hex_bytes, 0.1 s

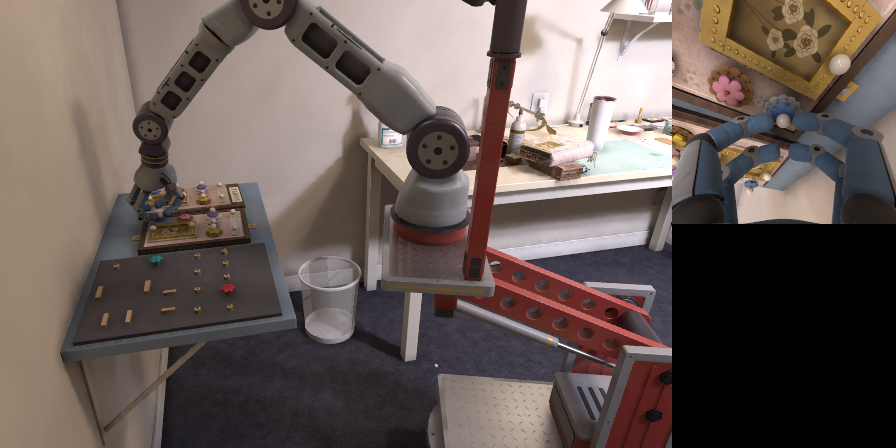R -446 531 1133, -18 97 18, -73 -1 -69, 18, tips 18 -17 131, 18 17 131, -18 12 129, -18 -12 129. Base. Camera 1382, 0 44 90, 100 0 0

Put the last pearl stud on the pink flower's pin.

7EF8017C0800800800DBB800800800800800800800800800800800800800800800
